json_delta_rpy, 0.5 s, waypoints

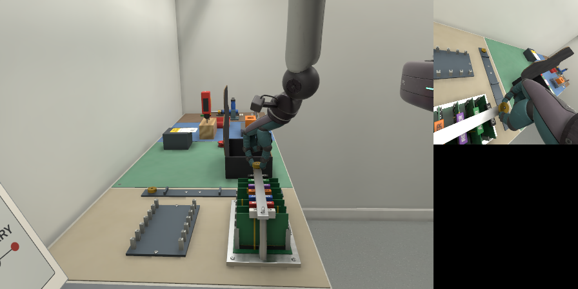R 447 -108 122, 0 0 -100, 74 -67 0, 8, tips 13 31 124, 17 63 125, 7 45 63, -10 43 56, -22 41 51. Base. Camera 410 644 385, 18 -95 -27, -98 -17 -3

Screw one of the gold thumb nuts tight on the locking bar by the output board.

{"arm": {"position": {"x": -0.7, "y": -1.7, "z": 0.5}, "rotation": {"roll": 0.0, "pitch": 0.1, "yaw": -0.4}, "grip": 0.00, "thumb": {"thumb_x": 16.2, "thumb_y": 29.6, "thumb_z": -13.2}, "index": {"index_x": 2.6, "index_y": -26.4, "index_z": -11.9}, "middle": {"middle_x": 0.0, "middle_y": 0.0, "middle_z": -0.1}, "ring": {"ring_x": -0.2, "ring_y": -0.5, "ring_z": 0.4}, "little": {"little_x": 0.8, "little_y": -0.9, "little_z": 0.6}}, "base": {"forward": 0.0, "left": 0.1, "turn_left": 0.0}}
